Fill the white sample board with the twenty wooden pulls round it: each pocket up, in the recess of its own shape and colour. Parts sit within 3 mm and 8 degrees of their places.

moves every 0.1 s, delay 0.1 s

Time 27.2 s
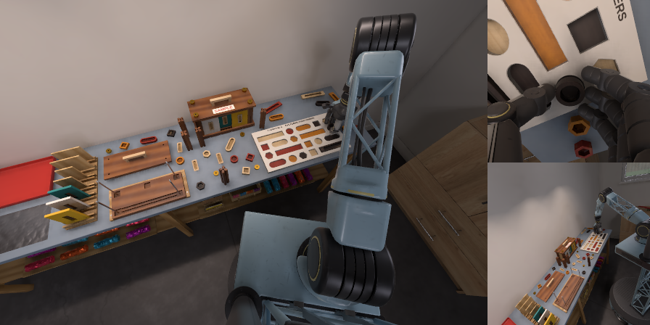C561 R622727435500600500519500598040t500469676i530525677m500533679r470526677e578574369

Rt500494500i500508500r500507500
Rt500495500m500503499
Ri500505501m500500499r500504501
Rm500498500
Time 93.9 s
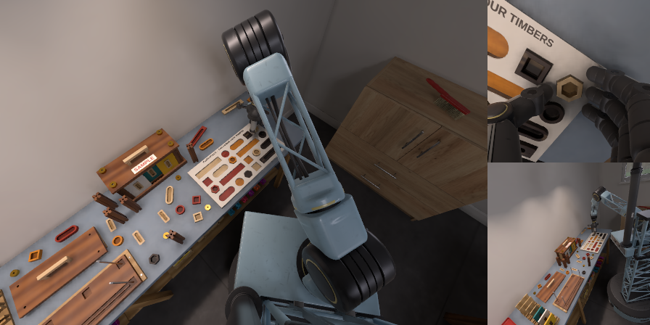C561 R515727433500600500524500597044t500466676i530532678m500534678r470532678e505570357

R500481507500502500500
R501482518500505500500r500501501
R502487535500508500500e497515506
R503490551500512500500
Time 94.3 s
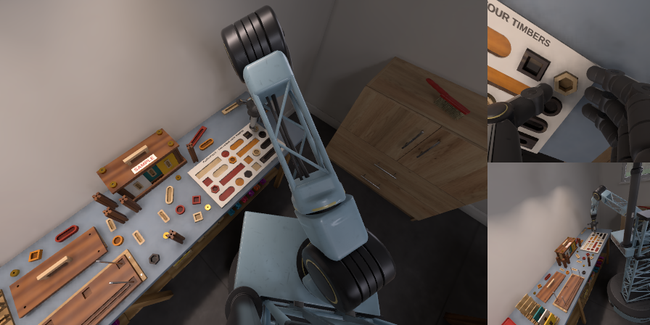C561 R515721436500600500527500596044t500465676i530532678m500533678r470532678e505568356

R502494559500514500500
R502497562500515500500
R502501559500514500500
R502504555501513500500
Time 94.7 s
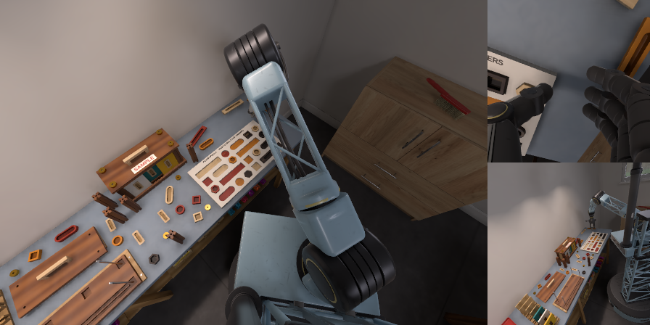C561 R515718457500600499544500590044t500465676i530532678m500533678r470533678e506582363

R502506550501512501500
R502508543501511501500
R502509538501509501500
R501511526502506500500
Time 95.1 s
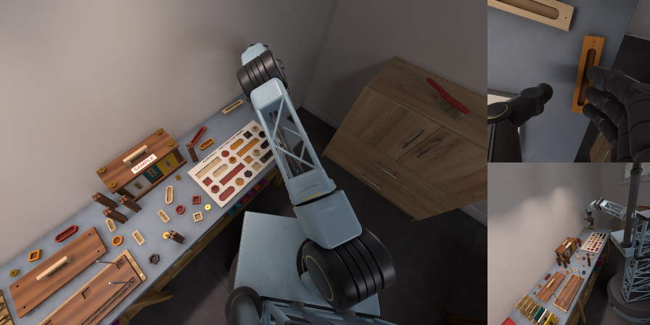C561 R516720477500600499558501581044t500465676i530532678m500533678r470533678e513603373

R501513514
R500510504501501501500
hold
hold
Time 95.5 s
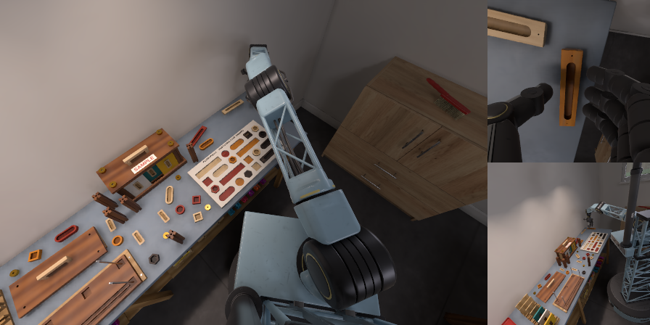C561 R516724485500600500563500578044t500465676i530532678m500533678r470533678e518615376

R500499500501500500500
hold
R500500500
R500500500
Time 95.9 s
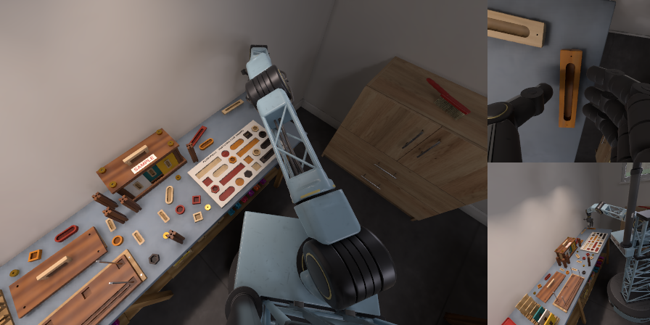C561 R516725485500600500563500578044t500465676i530532678m500533678r470533678e518614376

R500503500
R500507501
R501511501
R501512501500501500500
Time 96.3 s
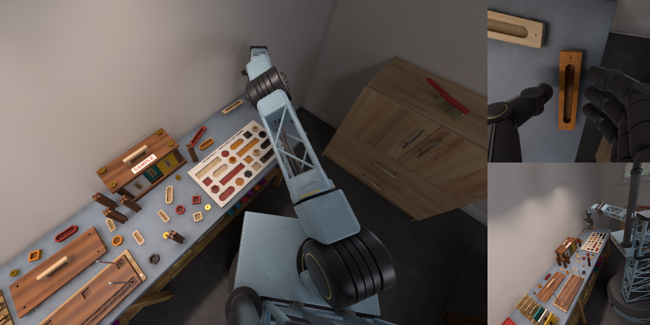C561 R516726485500600500563500578044t500465676i530532678m500533678r470533678e518616376

R500512500
R500511500
R500508500
R500504500
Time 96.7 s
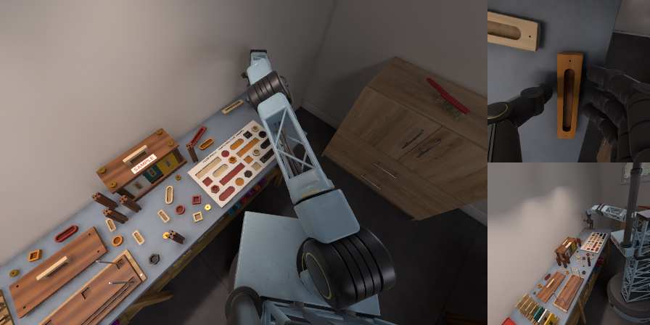C561 R516731485500600500564500577044t500465676i530532678m500533678r470533678e519620377

hold
R500500499
hold
hold
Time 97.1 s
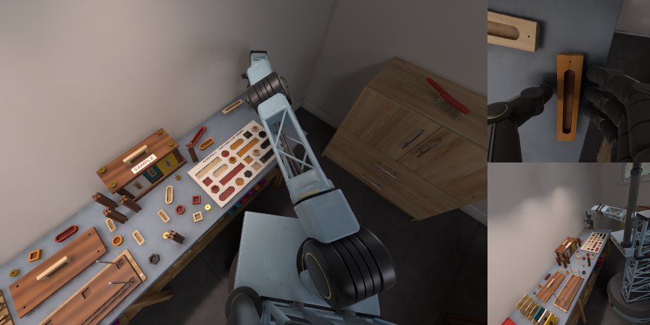C561 R516732485500600500564500577044t500465676i530532678m500533678r470533678e519621377

R500500500t500501500i500499500r500498500
Rt500504500i500495500m500496500r500495500
Rt500505500i500494500m500495500r500494500
Rt500505500i500494500r500494500
Rt500505500i500494500m500495500r500494500
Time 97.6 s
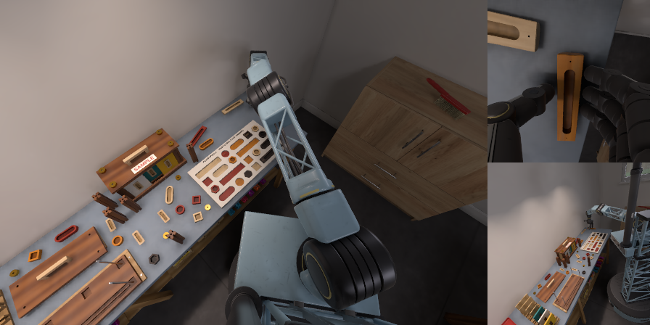C561 R516732485500600500564500577037t500469676i530528678m500529678r470529678e519620377

Rt500505500i500494500m500495500r500494500
R500500500t500505500i500494500m500495500r500494500
Rt500499500i500499499m500495500r500499499
Ri500500499m500495500
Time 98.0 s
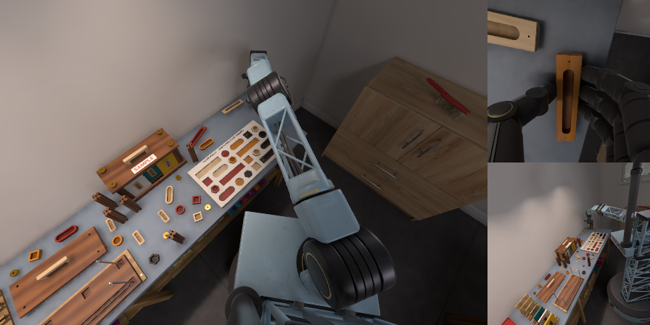C561 R516732485500600500564500577029t500471676i530523679m500524678r470524679e519620377

Rt500504499i500497499m500499500r500497499
Rt500509498i500495499m500499499r500495499
Rt500513497i500493499m500498499r500493499
Rm500496498
R500493500i500493498
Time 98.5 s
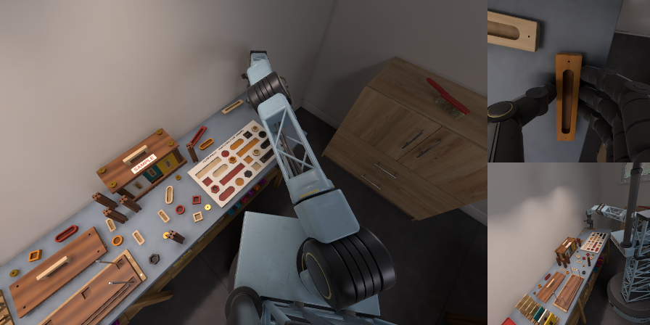C561 R516732485500600500564500577028t500472676i530523678m500524678r470523678e519621377

R500482499500499500500r500493498
R498475490500494500500e486469494
R496476477500488500500e478454489
R494481465500483500500e473445483
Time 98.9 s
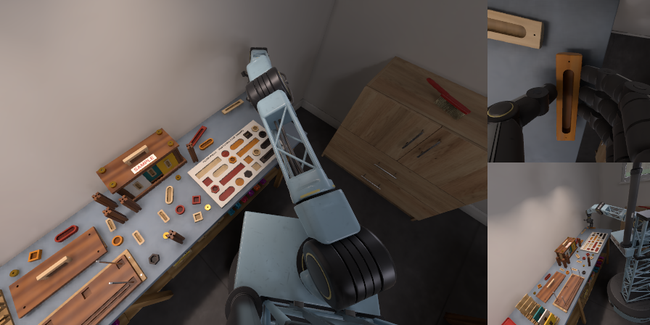C561 R516726484500600500561500579028t500473676i530523678m500524678r470523678e517614376

R493484457500480500500e477441480
R493486453499478499500
R491487448499474499500
R490487443499471499500
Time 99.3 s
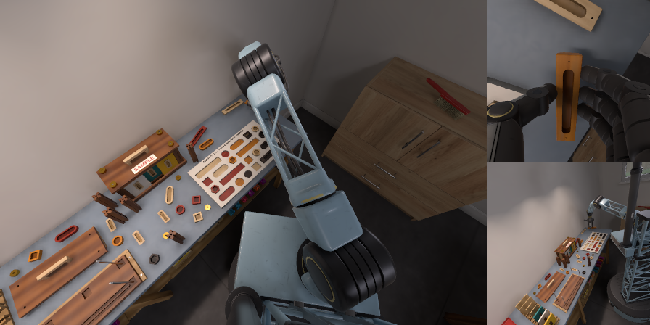C561 R513720468499600501539500592028t500473676i530523678m500523678r470523678e508592368

R489489436499468500500
R488492431499466500500e496447471
R487497428499464499500
R486502426499464499500
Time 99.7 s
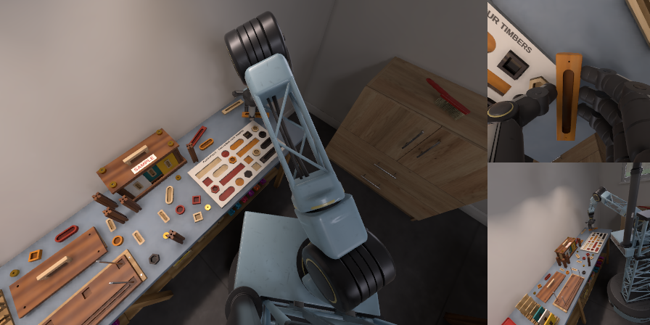C561 R509716443499600501497499600028t500473676i530523678m500523678r470523678e506569357

R487506427499464499500
R489510429499465500500
R489511437499468500500
R491511450499475500500
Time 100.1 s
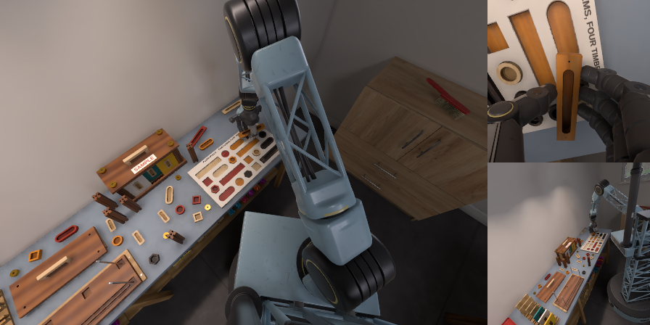C561 R504718414500600501449499586028t500473676i530523678m500523678r470523678e508553348

R494512466499483499500
R497514483499492499500
R499513494
R500508500499500500500
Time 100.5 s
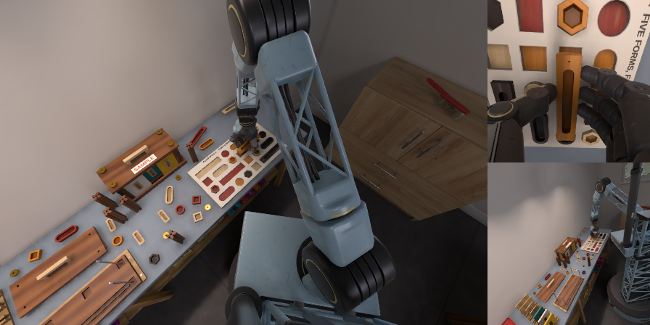C561 R502723399500600501428500569028t500473676i530523678m500523678r470523678e509550346

hold
hold
R499502501500501501500
R498505501500502500500
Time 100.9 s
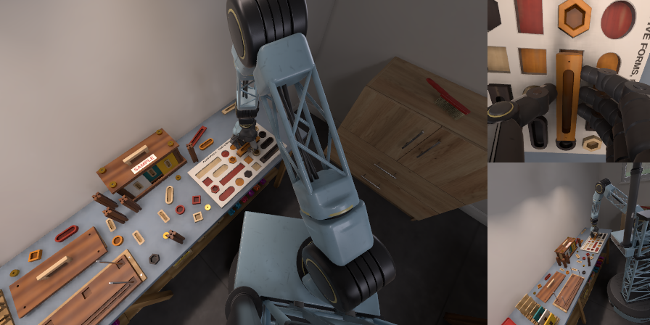C561 R502725399500600500428500569028t500473676i530523678m500523678r470523678e509552347

R498506501
R499505500
hold
hold
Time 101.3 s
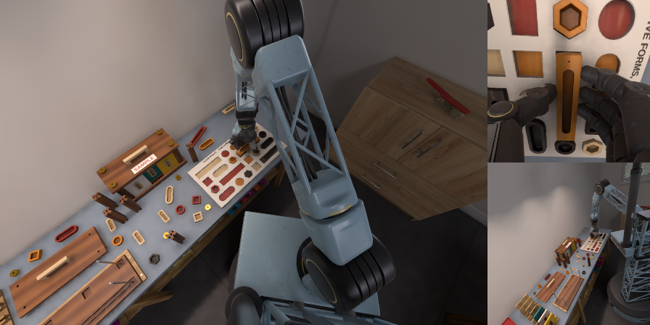C561 R501727399501600500429500570028t500473676i530523678m500523678r470523678e508554348

hold
hold
R499500500
hold
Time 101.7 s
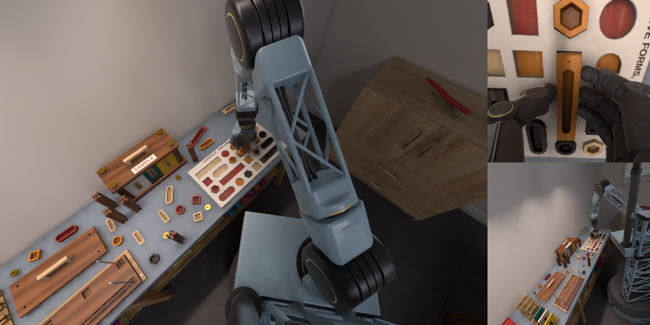C561 R501727399500600500429500570028t500473676i530523678m500523678r470523678e508554348

hold
hold
R501500499500500501500t500508497i500494498m500498499r500494498
Rt500503499i500498499m500499500r500498499
Rt500499500i500501500m500501500r500501500
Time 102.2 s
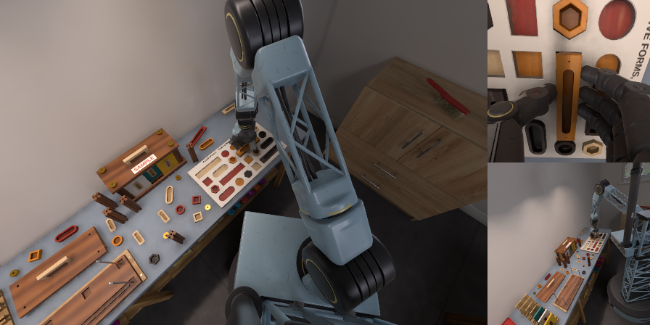C561 R501727399500600500429500570028t500473676i530523678m500524678r470523678e509554349

hold
Rt500499500i500501500m500501500r500501500
Rt500499500i500501500m500501500r500501500
Rt500497500i500503500m500503500r500503500
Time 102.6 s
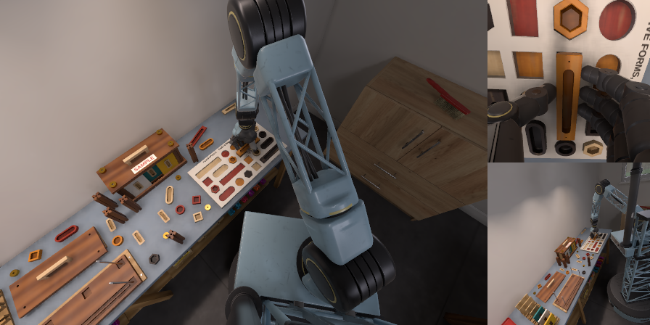C561 R501727399500600500429500570030t500471676i530524678m500525678r470525679e509554349

Rt500495500i500504500m500504500r500504500
Rt500494500
Rt500495500
Rt500496500
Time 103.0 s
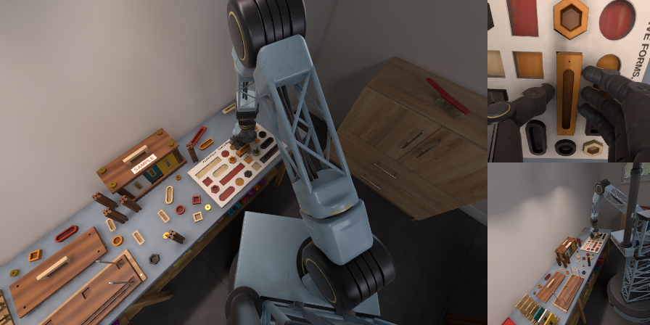C561 R501727399500600500429500570037t500467676i530528679m500528678r470528679e509554349

hold
R500498500
R499489500t500500499
R495481498t500503500i500502500r500501500e493487486
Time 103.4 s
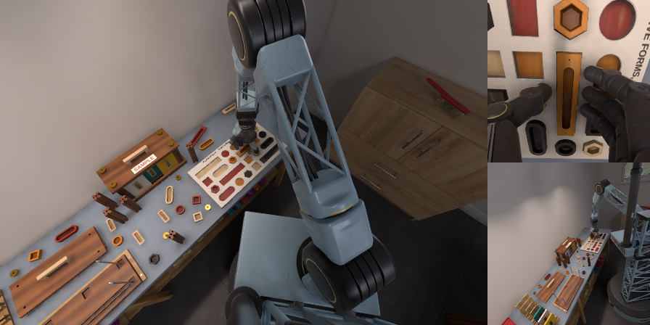C561 R501727399500600500429500570042t500464676i530528679m500529678r470529679e509554349

R482480493t500504500e484487481
R468487487e476492480
R461497486e473500484
R463506486i500500499m500501500e474506489
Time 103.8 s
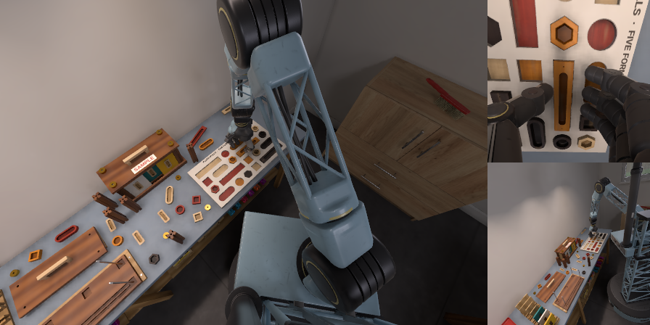C561 R495721396499600500429499570039t500467676i530530679m500529678r470530679e504549342

R474512490e481510497
R487514495e490511503
R496509498500500500500e497507504
R500504499
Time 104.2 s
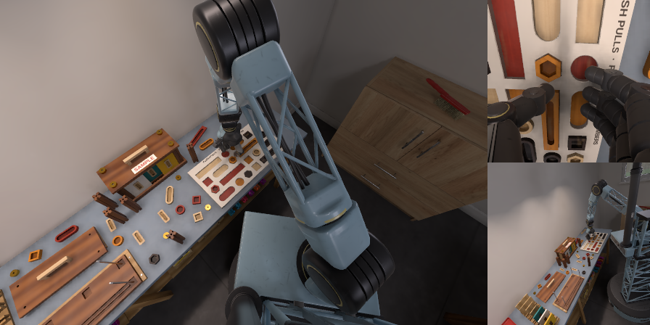C561 R484724392500600500429500570039t500468676i530530678m500530678r470530679e497552340

hold
hold
hold
hold
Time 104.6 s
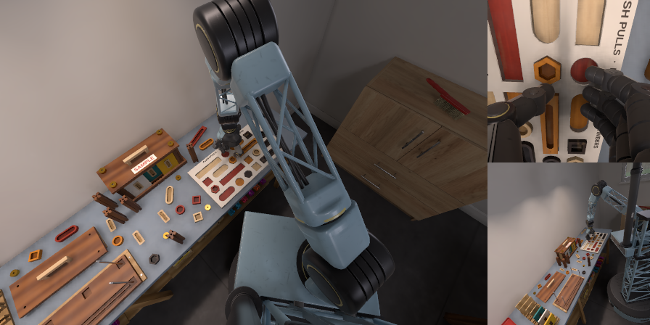C561 R484725392500600500429500570039t500468676i530530678m500530678r470530679e496553340

R501500501
R502500503
R503500503
R503499503
hold
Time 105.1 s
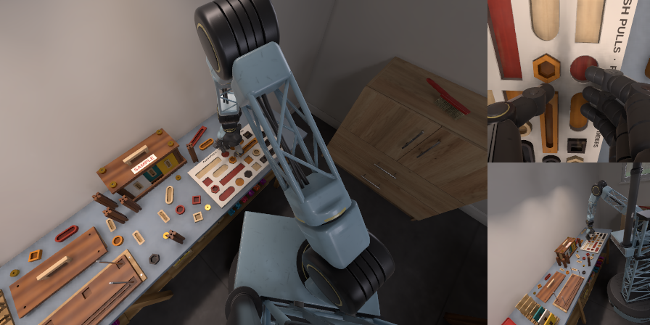C561 R484725393500600500429500570039t500468676i530530678m500530678r470530679e497553341

R501500501
hold
hold
hold
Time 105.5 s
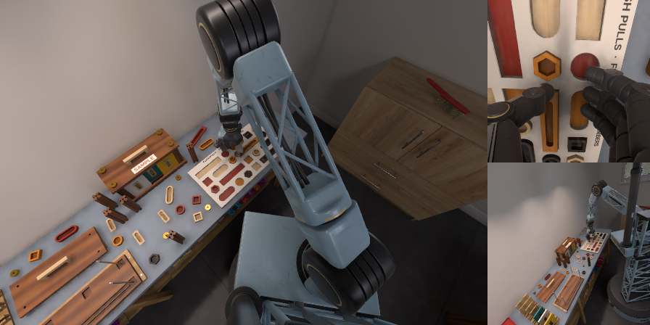C561 R485726393500600500429500570039t500468676i530530678m500530678r470530679e497553341

R500495499
R500492499
R500489500
R501491500
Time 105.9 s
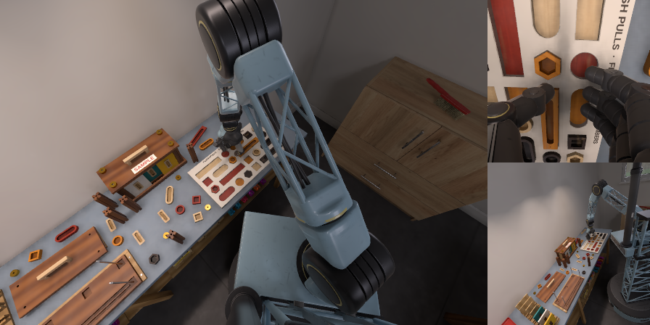C561 R485723393500600500429500570039t500468676i530530678m500530678r470530679e498552340

R501494501
R501497500
R500499500
hold
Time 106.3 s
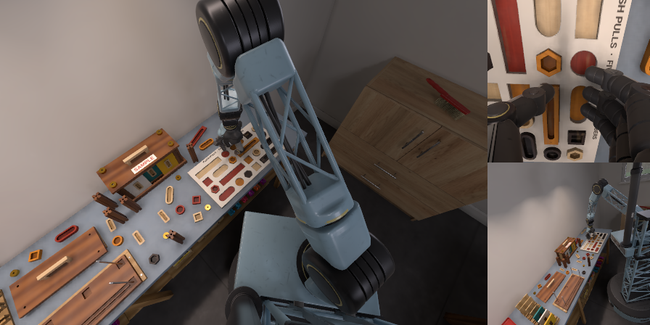C561 R485721393500600500429500570039t500468676i530530678m500530678r470530679e498550339

hold
R500498512500494500500t500497500i500503500m500503500r500503499
R500495525500487500500t500493500i500507500m500507500r500507499
R500492541500479500500t500490500i500510501m500510500r500510500
R500491548500475500500t500488500i500511500m500512500r500512500
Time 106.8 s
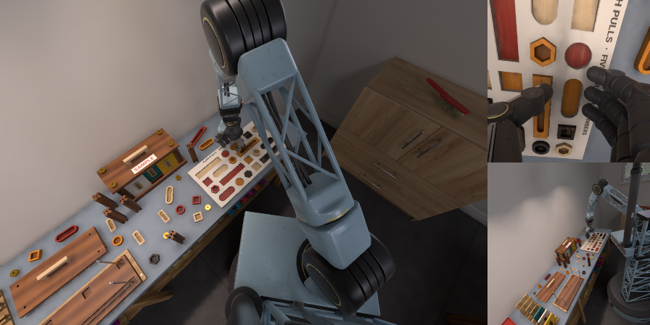C561 R485720399500600500421500562046t500464676i530534678m500534678r470534678e499551341

R500492544500477500500t500488500i500512500m500512500r500512500
R500495533500483500500t500487500i500512500m500512500r500512500
R499496526500486500500t500487500i500512500m500512500r500512500e506509510
R499496525501487500500t500487500i500512500m500512500r500512500
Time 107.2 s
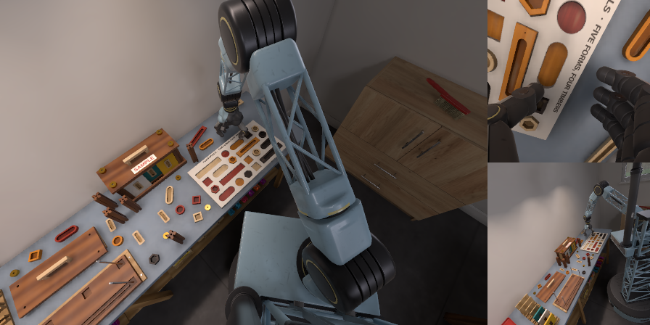C561 R484717415500600500407500536073t500451676i530547678m500547678r470547678e505556348

R500497525501487500500t500487500i500512500m500512500r500512500
R500497525500487501500t500487500i500512500m500512500r500512500
R500498524500487501500t500487500i500512500m500512500r500512500
R500499525500488500500t500487500i500512500m500512500r500512500
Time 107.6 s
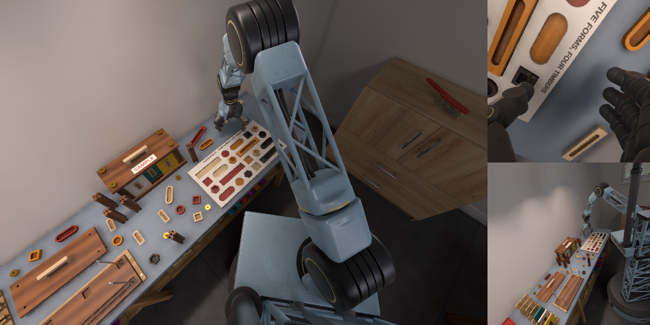C561 R484716426500600499402500518101t500437676i530561678m500562678r470562678e508559352

R499500524501487500500t500487500i500512500m500512500r500512500
R500500525501487500500t500488500i500512500m500512500r500512500
R500501525500487500500i500512500m500512500r500511500
R500500525500488500500t500487499i500511499m500511499r500511499
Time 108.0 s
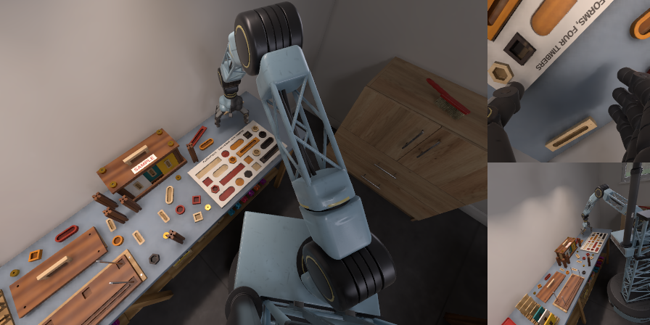C561 R484716435500600500400500500130t500423677i530576679m500576679r470576679e511565357

R500501524500487500500t500490500i500511499m500509500r500508500
R499501524501487501500t500489500i500509500m500507500r500507500
R500502525501487500500m500506500r500506500
R500503525501487500500t500495500r500504500
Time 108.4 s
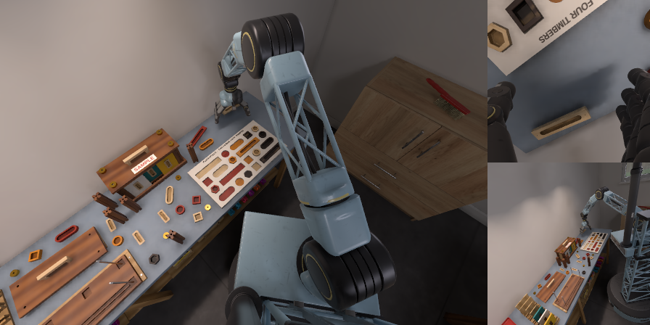C561 R483717445500600500402500482152t500411676i530590678m500588678r470587678e515572362

R500503524500487500500e503521511
R500503525500488501500
R499504525500488500500
R499505525501487500500
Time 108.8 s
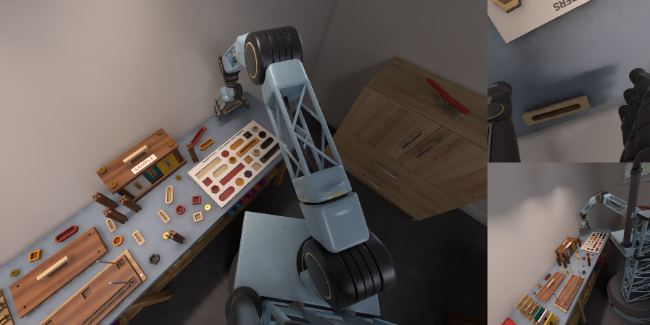C561 R483718455500600499406500465152t500407676i530591678m500591678r470591678e517580367

R499505524501487500500
R501504524501488500500
R501504522500488500500
R499504520500489500500
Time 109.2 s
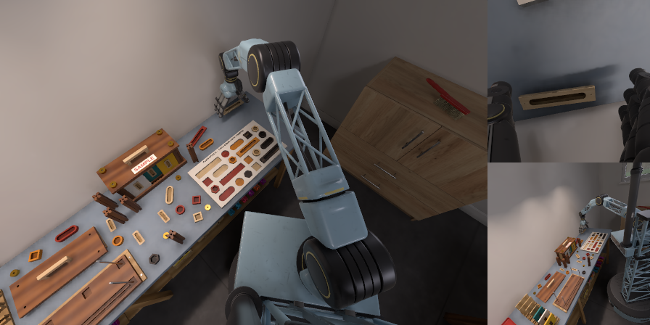C561 R483720465501600500414500449152t500407676i530591678m500591678r470590678e518591371

R499504518500491501500
R500504516501492500500
R501504514501493500500
R500503511501494500500
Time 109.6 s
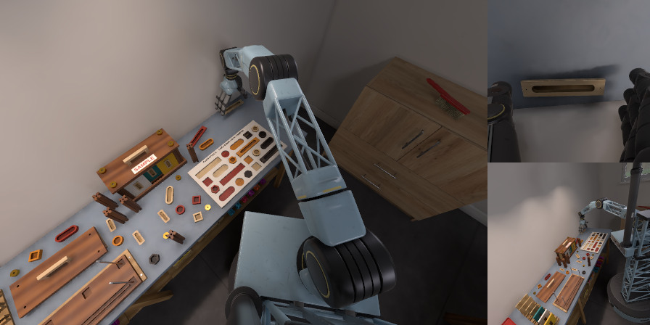C561 R482721472500600500421500438152t500407676i530591678m500591678r470590678e519601374

R500503509500496500500
R500504506500497500500
R500505503500498500500
R500505502
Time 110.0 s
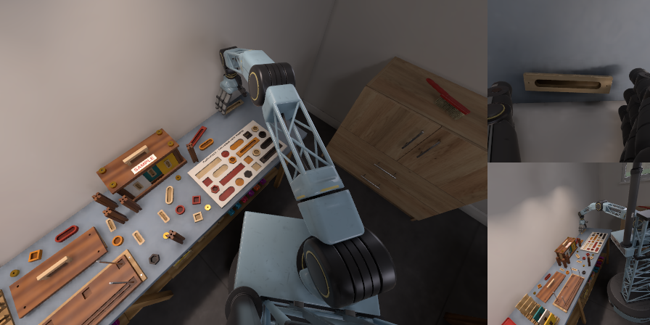C561 R482723475500600499425500434152t500407676i530591678m500591678r470590678e519608376

R500505501
R500505500
hold
hold
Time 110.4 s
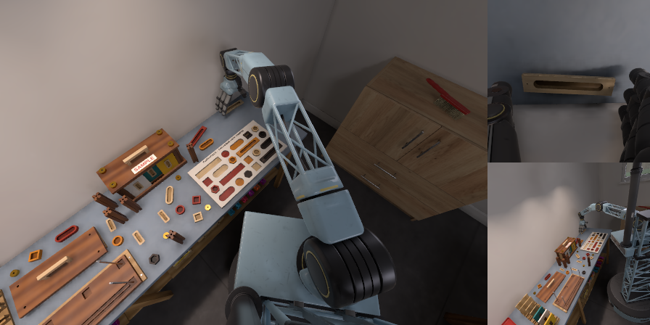C561 R482725475500600500425500433152t500407676i530591678m500591678r470590678e519610376

hold
hold
R501503500
R501507500
R501511500
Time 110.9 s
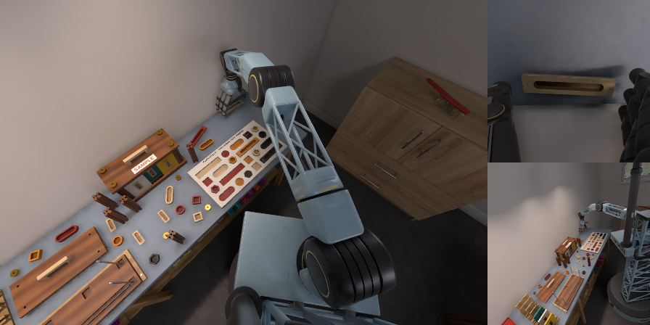C561 R483726476500600500425500433152t500407676i530591678m500591678r470590678e519610376

R501512499501500501500
R501511499
R501509500
R500508500
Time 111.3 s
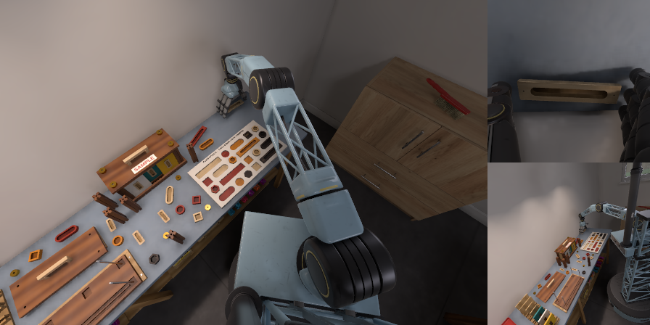C561 R483730476499600501425500433152t500407676i530591678m500591678r470590678e520612376

R499506500
hold
R500500500
hold
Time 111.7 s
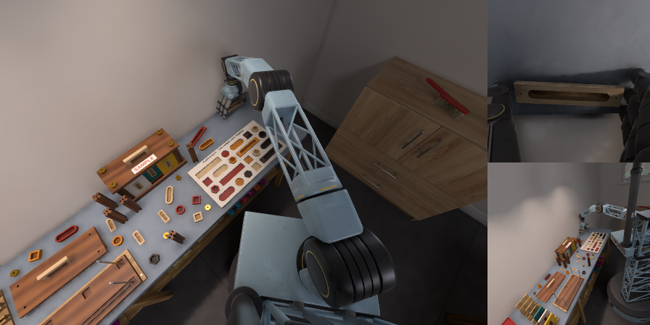C561 R483732476499600501425500433152t500407676i530591678m500591678r470590678e519615376

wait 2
Rt500502500i500498500m500498500r500498500
Rt500505500i500495500m500495500r500495500
Rm500495500
Ri500496500m500496500r500496500
Rt500503500i500496500m500496500r500496500
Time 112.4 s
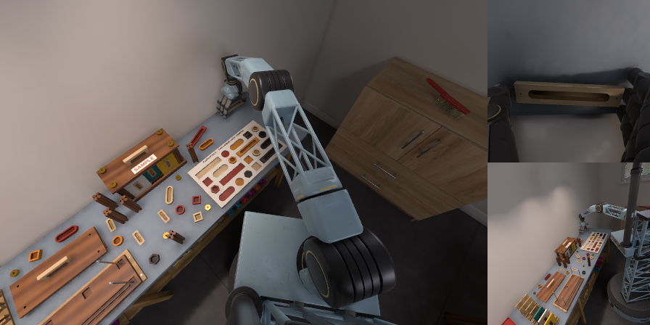C561 R483732476499600501425500433151t500411677i530586679m500586678r470586678e520614376

Rt500503500m500495500r500496500
Rt500499500i500496500m500501500
Rt500502501i500501500m500499501r500501500
Rt500505502i500500501m500497501r500500501
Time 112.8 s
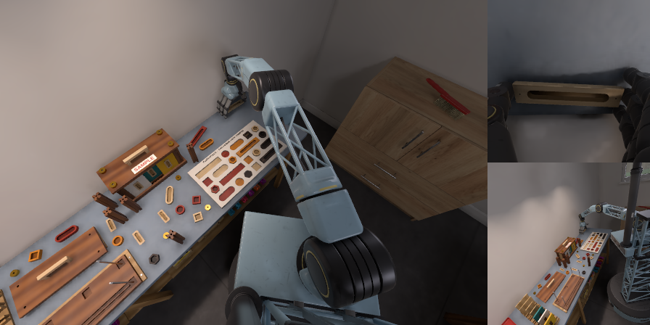C561 R483732476499600501425500433149t500412676i530582679m500584678r470581678e520614376

Rt500509503i500499501m500494502r500498501
R500498500t500508502
R500489499t500506501m500494501
R501480496m500493502
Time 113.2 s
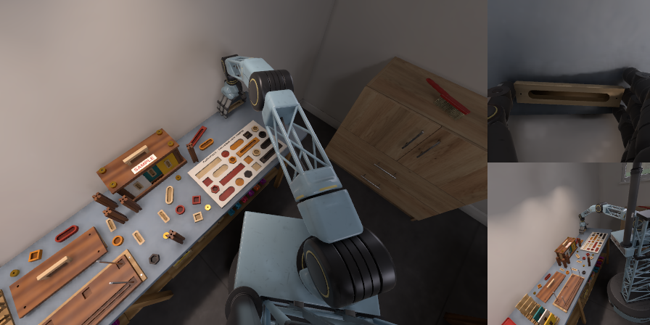C561 R483732476499600501425500433147t500415677i530581680m500585678r470580679e520614376

R503477486t500504501m500492502
R506481472i500499500m500491502r500499500
R507486460
R507487453499499500500
